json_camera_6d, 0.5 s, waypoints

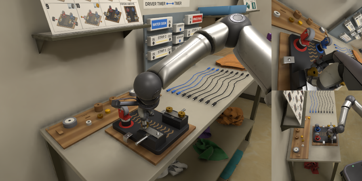R 29 110 609, 3 91 40, 8 -40 91, 18, tips 12 23 104, 20 53 105, 5 55 105, -8 36 47. Base. Camera 426, -5 -91 -40
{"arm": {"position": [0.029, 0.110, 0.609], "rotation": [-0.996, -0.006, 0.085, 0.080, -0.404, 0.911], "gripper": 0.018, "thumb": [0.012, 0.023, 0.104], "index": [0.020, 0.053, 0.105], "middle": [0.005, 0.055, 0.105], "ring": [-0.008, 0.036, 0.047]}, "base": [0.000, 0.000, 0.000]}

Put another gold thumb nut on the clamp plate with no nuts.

{"arm": {"position": [0.029, 0.111, 0.610], "rotation": [-0.665, 0.326, -0.672, -0.745, -0.233, 0.625], "gripper": 0.029, "thumb": [0.012, 0.017, 0.105], "index": [0.020, 0.057, 0.105], "middle": [0.005, 0.059, 0.105], "ring": [-0.008, 0.036, 0.047]}, "base": [0.000, 0.000, 0.000]}
